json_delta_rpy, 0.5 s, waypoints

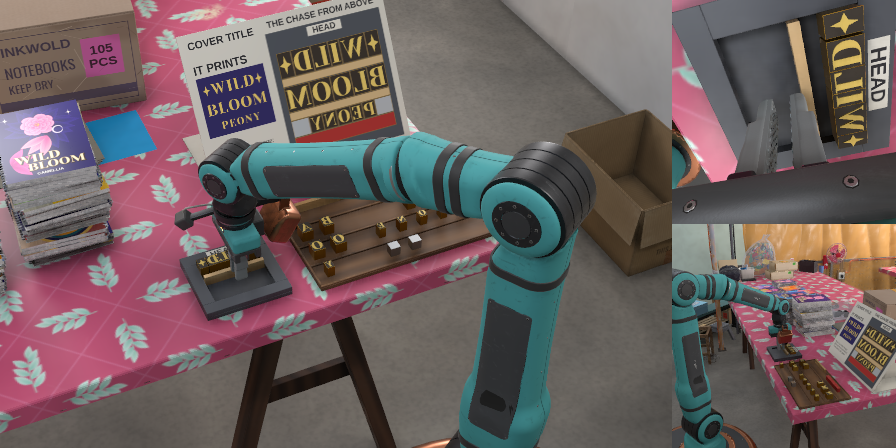R 488 257 41, 5 0 -100, 100 2 5, 12. Camera -857 647 1378, 69 -29 -66, -40 -92 -1

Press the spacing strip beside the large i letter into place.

{"arm": {"position": {"x": 3.6, "y": 2.0, "z": -18.3}, "rotation": {"roll": 0.3, "pitch": -0.3, "yaw": 0.0}}}
